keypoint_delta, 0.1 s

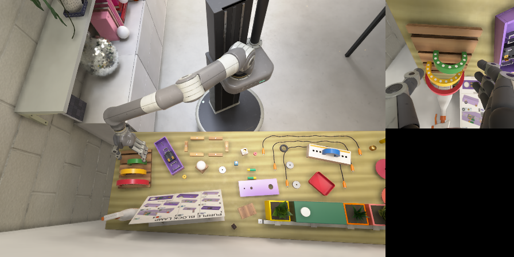R -472 1111 258, 2 86 -50, 100 0 3, 122, tips 0 -74 176, 30 71 178, 0 71 178, -30 71 178. Base. Camera 1230, -11 93 34, 99 12 0

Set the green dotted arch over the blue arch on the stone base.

R500521493496501500505501500t500500500i500500500m500500500r500500500 B500500500
